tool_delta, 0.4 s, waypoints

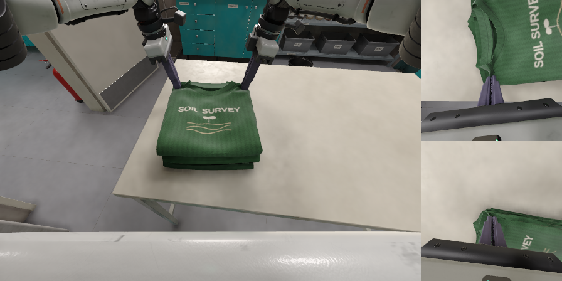R 126 341 487, -18 98 1, 1 2 -100, 3. L -124 342 494, 18 98 4, 0 4 -100, 2. Base. Head 0 55. Camera 1224, 0 82 58, 100 0 0

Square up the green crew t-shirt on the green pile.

R500498494499500501497 L498499492500499500501 B500500500
